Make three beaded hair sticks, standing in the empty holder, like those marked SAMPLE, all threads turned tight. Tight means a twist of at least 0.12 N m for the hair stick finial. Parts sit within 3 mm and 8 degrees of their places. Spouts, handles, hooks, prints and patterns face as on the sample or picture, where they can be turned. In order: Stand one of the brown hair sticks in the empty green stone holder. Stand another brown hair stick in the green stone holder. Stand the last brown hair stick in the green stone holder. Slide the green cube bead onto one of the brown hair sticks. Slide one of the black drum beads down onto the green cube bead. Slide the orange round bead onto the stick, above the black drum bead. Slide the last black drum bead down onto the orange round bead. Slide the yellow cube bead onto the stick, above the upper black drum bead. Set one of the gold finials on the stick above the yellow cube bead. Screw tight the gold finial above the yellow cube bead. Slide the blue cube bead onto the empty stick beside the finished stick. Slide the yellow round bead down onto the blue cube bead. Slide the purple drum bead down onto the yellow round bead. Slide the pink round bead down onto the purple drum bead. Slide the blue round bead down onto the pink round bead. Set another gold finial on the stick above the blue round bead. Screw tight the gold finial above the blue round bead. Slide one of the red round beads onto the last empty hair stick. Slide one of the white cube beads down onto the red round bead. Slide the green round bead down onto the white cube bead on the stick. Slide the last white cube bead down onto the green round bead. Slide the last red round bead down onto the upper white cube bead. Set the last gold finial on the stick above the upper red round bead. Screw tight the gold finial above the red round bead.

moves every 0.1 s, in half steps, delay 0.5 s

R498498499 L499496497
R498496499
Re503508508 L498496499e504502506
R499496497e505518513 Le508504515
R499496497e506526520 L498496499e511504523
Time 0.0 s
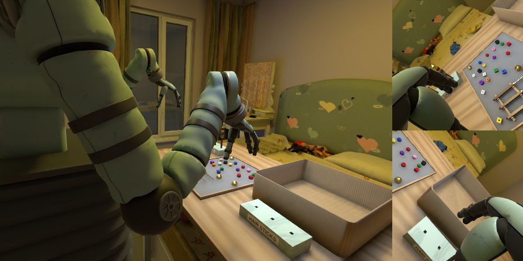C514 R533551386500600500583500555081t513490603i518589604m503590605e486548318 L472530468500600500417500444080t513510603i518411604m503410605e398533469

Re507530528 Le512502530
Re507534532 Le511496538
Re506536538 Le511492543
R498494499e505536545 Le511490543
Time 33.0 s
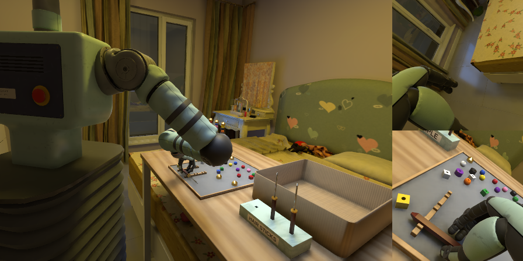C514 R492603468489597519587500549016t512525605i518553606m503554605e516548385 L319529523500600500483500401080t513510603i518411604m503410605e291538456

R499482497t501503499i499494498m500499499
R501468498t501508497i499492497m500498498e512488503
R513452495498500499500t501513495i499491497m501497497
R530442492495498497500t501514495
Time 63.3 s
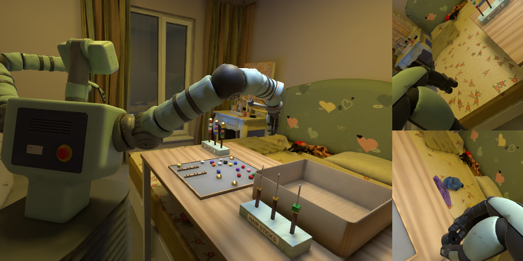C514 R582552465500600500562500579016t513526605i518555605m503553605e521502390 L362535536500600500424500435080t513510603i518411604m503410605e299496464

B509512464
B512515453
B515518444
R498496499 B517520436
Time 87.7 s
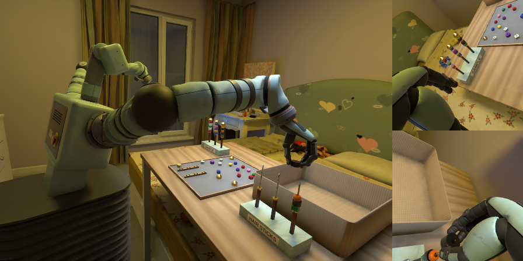C514 R569551374499600501596501471016t512523605i518551605m503551605e480516346 L440535564500600500400500496080t513510603i518411604m503410605e346496547

hold
hold
R496496503
hold
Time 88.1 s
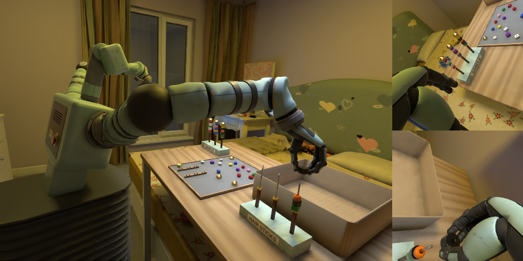C514 R570552369499600500596501471016t513523605i518551605m503551605e479516346 L440536564500600500400500496080t513510603i518411604m503410605e346496547

R495496502
hold
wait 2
R501506503
R503518504
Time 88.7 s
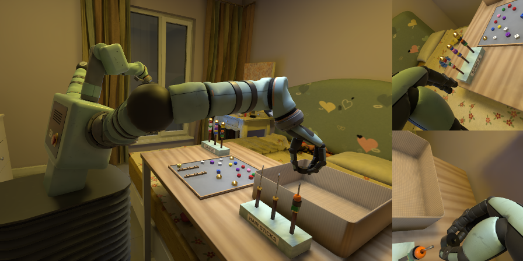C514 R570552370500600500596501471016t513523605i518551605m503551605e479516346 L440535564500600500400500496080t513510603i518411604m503410605e346496547

R503524504
R499526502
R498524499
R498518499
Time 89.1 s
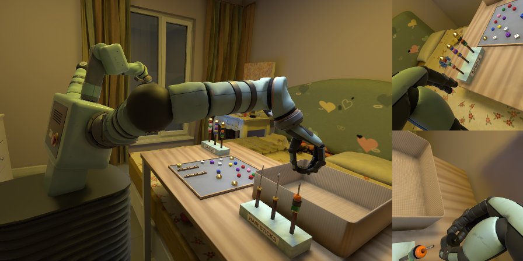C514 R570552370500600500596501471016t513523605i518551605m503551605e479516346 L440535564500600500400500496080t513510603i518411604m503410605e346496547

R496522498e504508497
R497528496t502512497i499491497m501498500
R497530496
R495528496t502509498i499493498
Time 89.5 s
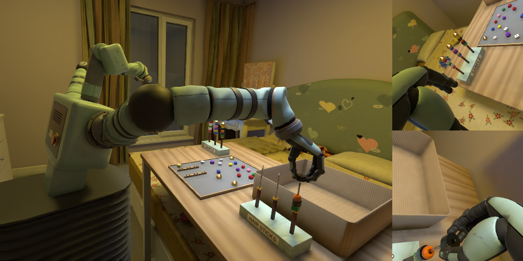C514 R570559370499600500596501471016t513523605i518551605m503551605e480516346 L440536564500600500400500496080t513510603i518411604m503410605e346496547

R496516498t500503499i500498499m500499499
Rt500499500i500501500m499500499
R497498501t500499500m499501499
Rt500498500i500502500m499502500
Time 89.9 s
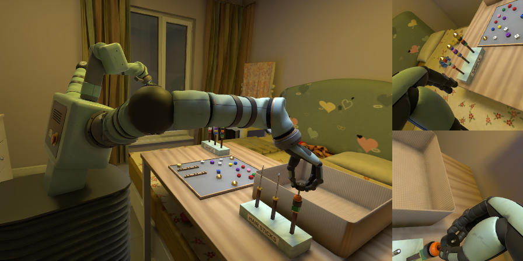C514 R570565370499600500596501471016t513523605i518551605m503551605e480517345 L440535564500600500400500496080t513510603i518411604m503410605e346496546

R498496499t500498500i500502500m500503500
Rt500495500i500507500m500507501
Rt500495500i500509500m500509501
Rt500497500
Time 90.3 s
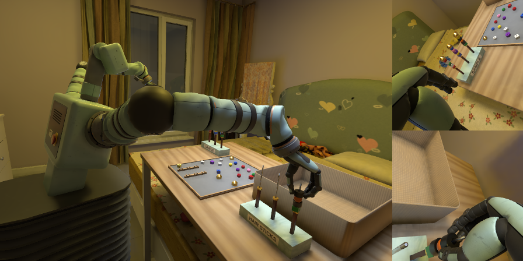C514 R570569370499600500596501471018t513521605i518552605m503552605e480517345 L440536564500600500400500496080t513510603i518411604m503410605e346496546

hold
Rm501502500
hold
hold
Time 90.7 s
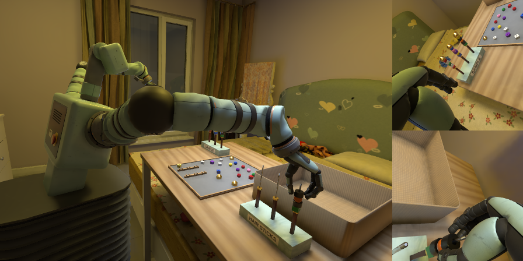C514 R570569370499600500596501471026t513518605i518557605m503557605e480517345 L440535564500600500400500496080t513510603i518411604m503410605e346496546

hold
hold
R497480501499500497500
R497464501t500503500i500497500m500497500
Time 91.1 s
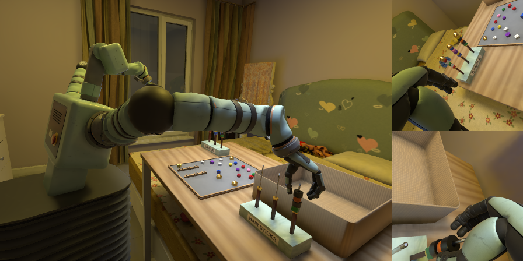C514 R570569370499600500596501471034t513516605i518563605m503562606e480517345 L440535564500600500400500496080t513510603i518411604m503410605e346496546

R497450501t500505499m500498499
R497442505t500503500m500498500
R503450530t500503500i500498500m500499500
R508466562t500507499i500496499m500498500
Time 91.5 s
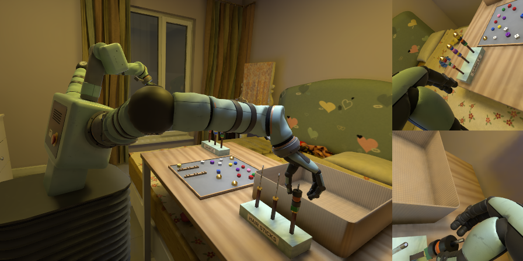C514 R570568370500600500596500471034t513516605i518563605m504563606e480517345 L440535564500600500400500496080t513510603i518411604m503410605e346496546

R506480594t500499500i499500500m500499500
R498490616i500501500
R485500626
R476506626
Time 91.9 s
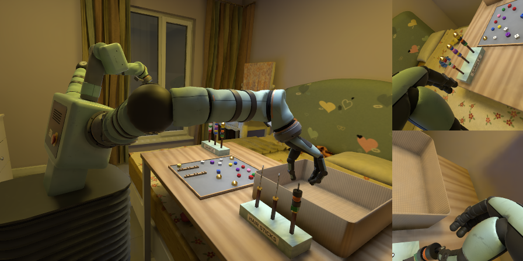C514 R571558371501600500596499471028t513519604i518560605m504561605e479516345 L440535564500600500400500496080t513510603i518411604m503410605e346496546

R465512621
R455518618
R446522614
R440524609
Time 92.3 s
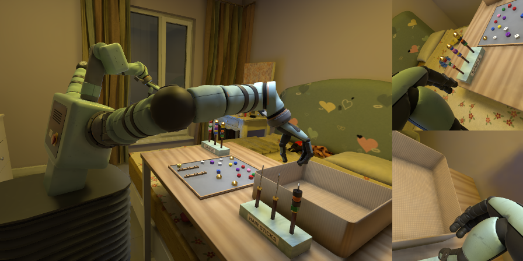C514 R572555393500600500596500471027t513520604i518559605m504559605e489517352 L441536564500600500400500496080t513510603i518411604m503410605e346496546

R432528605500494500500e538506560
R426530600500486500500
R420530595500472500500
R416534589502456501500
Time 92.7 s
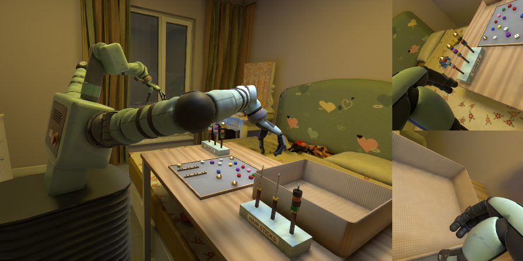C514 R564559420501600500596499471028t513519604i518559605m504559605e499519362 L440535564500600500400500496080t513510603i518411604m503410605e346496546

R411538584501442503500
R409540581501432503500
R407540575501426503500
R402540571501424503500
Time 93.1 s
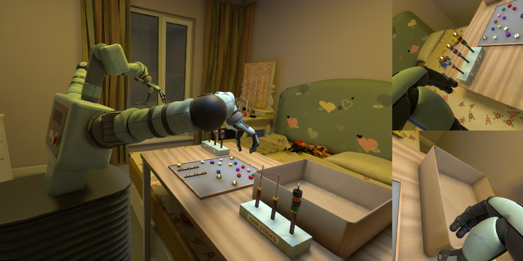C514 R549566444501600499598499479028t513519604i518559605m504559605e508521374 L440536564500600500400500496080t513510603i518411604m503410605e346497547

R399542567501424503500
R398544562501426503500
R395544559502432501500
R395544554502438501500
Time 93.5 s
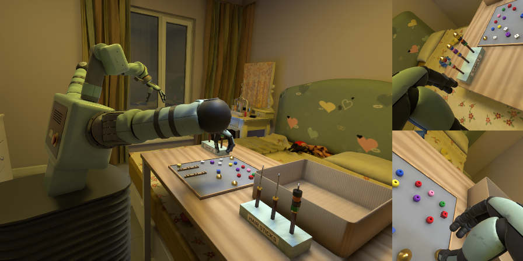C514 R530575463501600499597499524028t513519604i518559605m504559605e512524381 L440535564500600500400500496080t513510603i518411604m503410605e346497546

R401544546499450502500
R411540538499464502500
R435530525502480501500
R461520512
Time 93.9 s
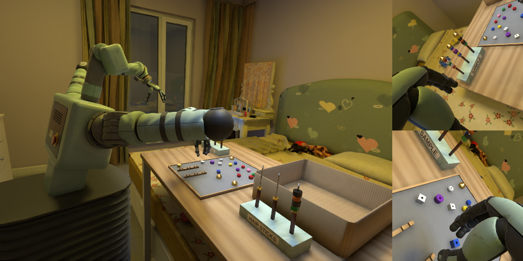C514 R507585478501600499569500572028t513519604i518559605m504559605e516531389 L440536564500600500400500496080t513510603i518411604m503410605e346497547

R480510504
Re499498506
hold
hold
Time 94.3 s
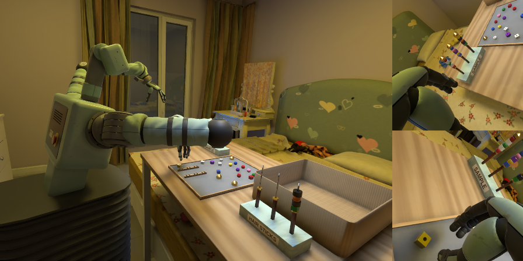C514 R487594488501600499542501591028t513519604i518559605m504559605e518541403 L440536565500600500400500496080t513510603i518411604m503410605e346497547

hold
hold
R501496498
R502498496
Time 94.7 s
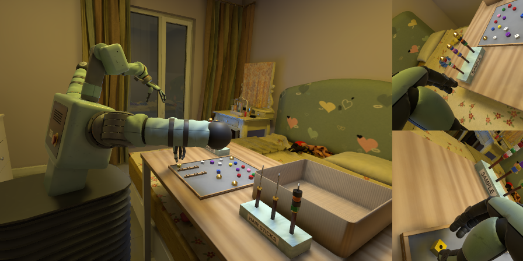C514 R484597489501600500541500591028t513519604i518559605m504559605e518543408 L440535564500600500400500496080t513510603i518411604m503410605e346496546

hold
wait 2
R499506497
R499516497502498501500
R498524499
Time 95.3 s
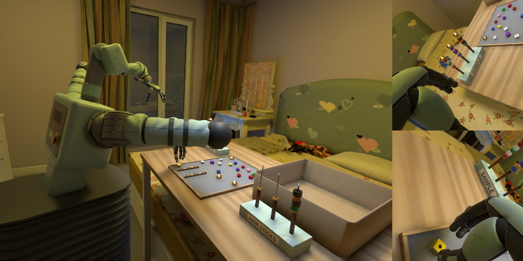C514 R484597489501600500541500591028t513519604i518559605m504559605e518543408 L440536565500600500400500496080t513510603i518411604m503410605e346496546

R500528500t500503500i500498500m500497500
R499524497t500505500i500495500m500495500
R499514497t500505500m500495500
R498504499500500500500t500504500i500495500m500495500
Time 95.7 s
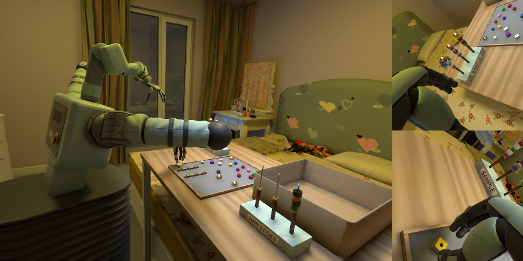C514 R484598488501600500541500591028t513519604i518559605m504559605e518544407 L440536565500600500400500496080t513510603i518411604m503410605e346496546

Rt500504500i500495500m500495500
Rt500504500i500495500m500495500
Rt500504500i500495500m500495500
R499496497t500502499i500499499m500499499
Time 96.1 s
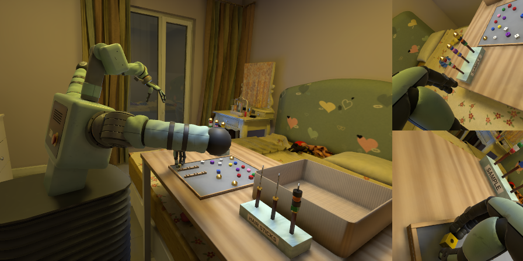C514 R484604489500600500540500592021t513522604i518556605m504556605e518548407 L440536565500600500400500496080t513510603i518411604m503410605e346496546

R499484497t500506498i500497499m500499499
R501468498t501511497i499495498m500498499
R509458495t501511497i499494498m500497499
R523454489500502500500t501511497i499493498m500496498
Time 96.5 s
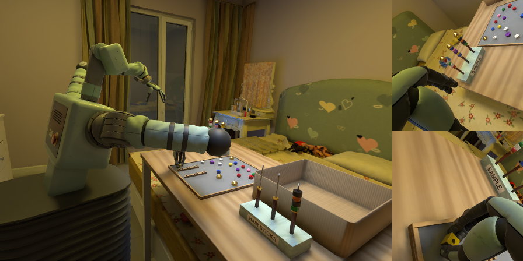C514 R484605489500600500540500592013t513525605i518551606m504551606e518549407 L440536564500600500400500496080t513510603i518411604m503410605e346496546

R553450477500510500500m500495498
R578444466500520500500
R592444455500528500500
R596446448500534500500
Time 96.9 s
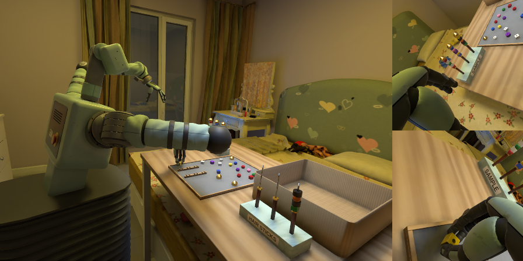C514 R484600488500600500540500592012t513526604i518551605m504551606e518547407 L440536565500600500400500496080t513510603i518411604m503410605e346496546

R597448444498540499500
R596450442498542499500
R594452436498546499500
R592452431500550500500
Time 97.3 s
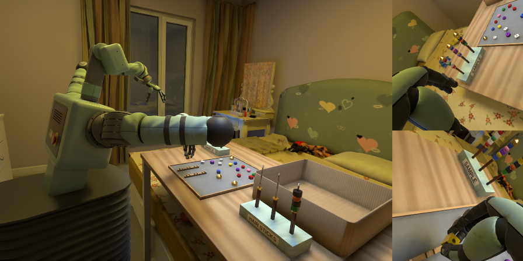C514 R498589483500600500550500587012t513527604i517551605m504550605e518537397 L440536564500600500400500496080t513510603i518411604m503410605e346496546

R592452428499552497500
R587456424499554497500
R584458420498556499500
R581458417498556499500
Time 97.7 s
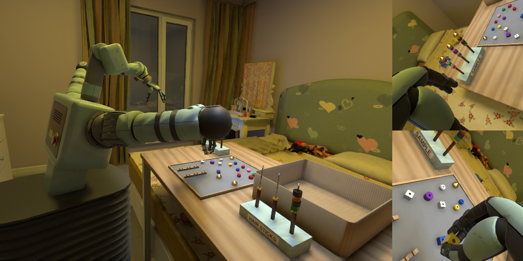C514 R519578470499600500573501568011t513526604i517551605m504550605e513528381 L440536564500600500400500496080t513510603i518411604m503410605e346496546

R575460412499554497500
R571462407499554497500
R567464401498554499500
R562466397498554499500
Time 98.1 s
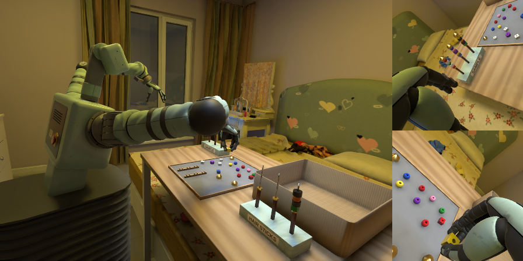C514 R539569453499600500594501534011t513526604i517551605m504550605e507523371 L440536564500600500400500496080t513510603i518411604m503410605e346496546

R555468393496552498500
R548470390496550498500
R539474386498546499500
R532478382498542499500
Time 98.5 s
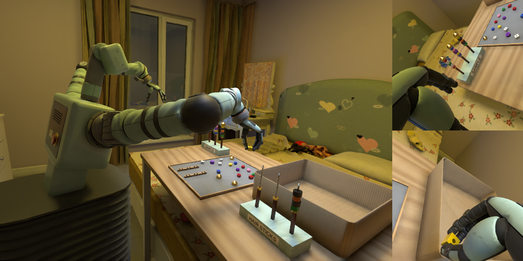C514 R556560433499600501600501493011t513526604i517551605m504550605e503521366 L440536564500600500400500496080t513510603i518411604m503410605e346496546

R519482381496538498500t500511497
R511488379496534498500
R500494387498524499500
R492498401498514499500e468498469
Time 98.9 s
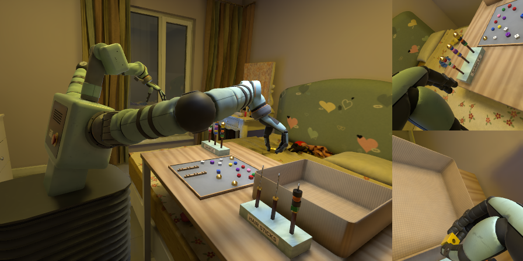C514 R568554409499600501590501455011t513526604i517551605m504550605e500519362 L440536564500600500400500496080t513510603i518411604m503410605e346496546

R489500430
R490504460498502499500
R493502481
hold
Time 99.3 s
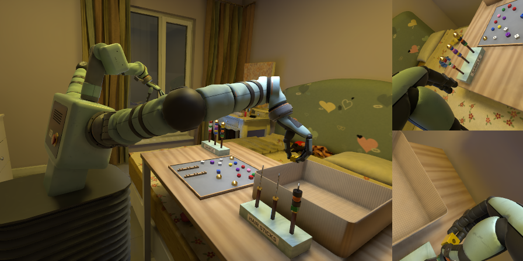C514 R572551383500600501574501433011t513527604i517551605m504550605e494517356 L440535564500600500400500496080t513510603i518411604m503410605e346496546

R497496501500500500500
hold
hold
hold
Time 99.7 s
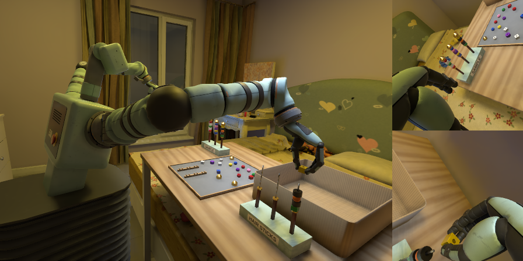C514 R570552369500600500571500430011t513527604i517551605m504550605e487517351 L440535564500600500400500496080t513510603i518411604m503410605e346496546

R496496500
R493496501
hold
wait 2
R499508502500498500500
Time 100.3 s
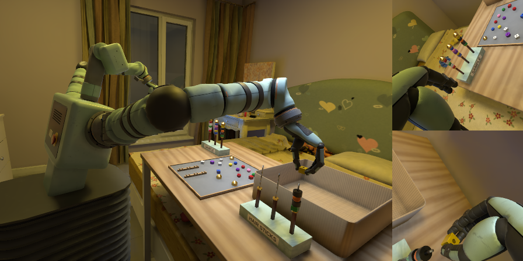C514 R570552369500600500571500430011t513527604i517551605m504550605e487517350 L440535564500600500400500496080t513510603i518411604m503410605e346496546

R498520504500494500500
R498526504
R497528501
R497524501
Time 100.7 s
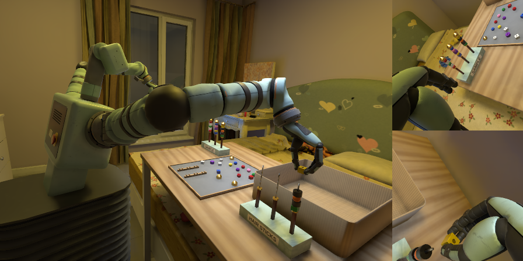C514 R569552369500600500571500430011t513527604i517551605m504550605e486516350 L440535564500600500400500496080t513510603i518411604m503410605e346496546

R497518501
R499520497
R502522496t500508498i500495498m500497499
R501514498t500503499i500498499m500499499
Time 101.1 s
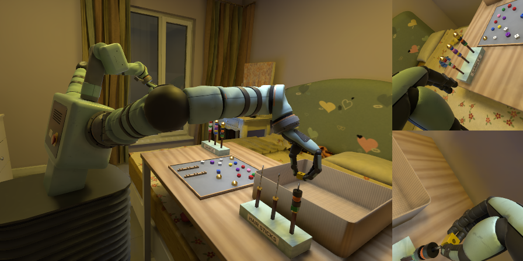C514 R570557370500600500573500432011t513527604i517551605m504550605e486516350 L440535564500600500400500496080t513510603i518411604m503410605e346496546

R498504499t500499500i500501500m500501500
R498500499t500499500i500502500m500501500
Rt500498500i500502500m500502500
Rt500498500i500503500m500503500
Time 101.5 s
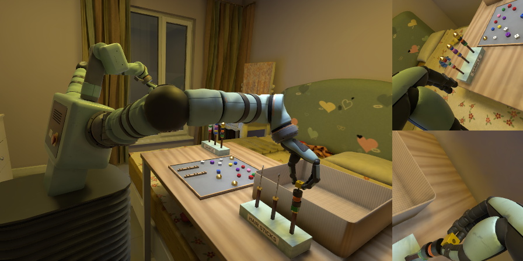C514 R570563370500600500573500432012t513526604i517551605m504550605e486517350 L440535564500600500400500496080t513510603i518411604m503410605e346496546

Rt500495500i500506500m500506500
Ri500506500m500507500
Rm500505500
hold
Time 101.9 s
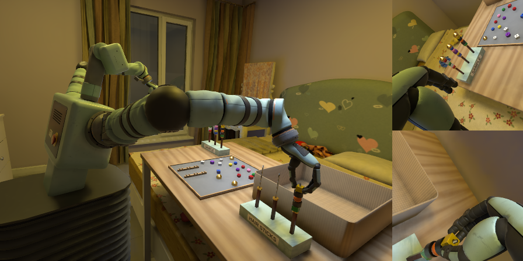C514 R570565370500600500573500432015t512525605i517552605m503552605e486517350 L440535564500600500400500496080t513510603i518411604m503410605e346496546

hold
hold
hold
hold
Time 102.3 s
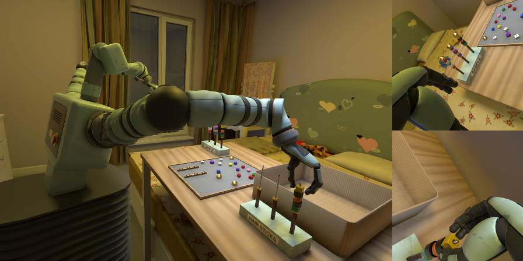C514 R570565370500600500573500432025t512520605i517558605m503558605e486517350 L440535564500600500400500496080t513510603i518411604m503410605e346496546

R497482501
R497466501t501497500i500502500m500502500
R494450508t501495500i500505500m500504500
R491438520m500504500
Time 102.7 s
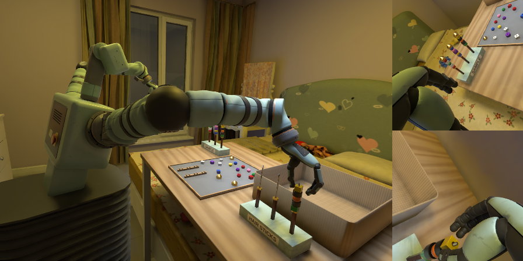C514 R570565370500600500573500432027t512520605i517559605m503560605e486517350 L440535564500600500400500496080t513510603i518411604m503410605e346496546

R481434549t500497500
R472440578
R466460599
R463482611
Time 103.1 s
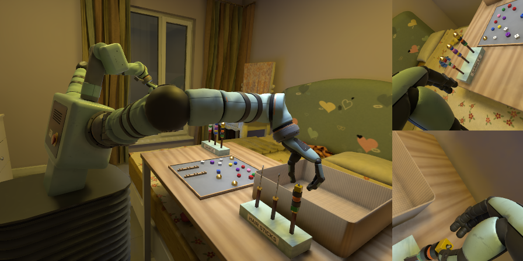C514 R570560370500600500573500432029t513518605i517560605m503561605e486516350 L440535564500600500400500496080t513510603i518411604m503410605e346496546

R462504613
R461522610502498501500
R464540605502488501500
R465554601500474500500
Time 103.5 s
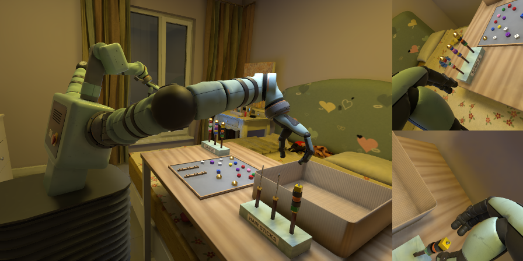C514 R566548383500600500573500432037t513515605i517564605m503564605e489516352 L440535564500600500400500496080t513510603i518411604m503410605e346496546

R467564593500454500500
R468570587502438501500
R469574578502430501500
R474576569502428501500
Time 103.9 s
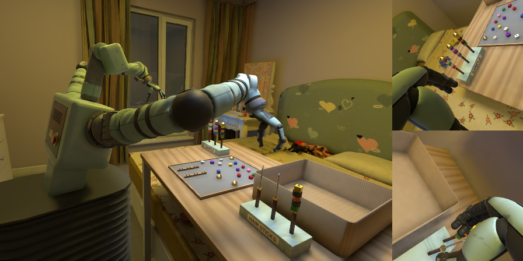C514 R559551408500600500574500433037t513515605i517564605m503564605e498518361 L440536564500600500400500496080t513510603i518411604m503410605e346496546

R477582567502428501500e508514506
R478586565503430499500
R480584557503440499500
R483578545502454501500
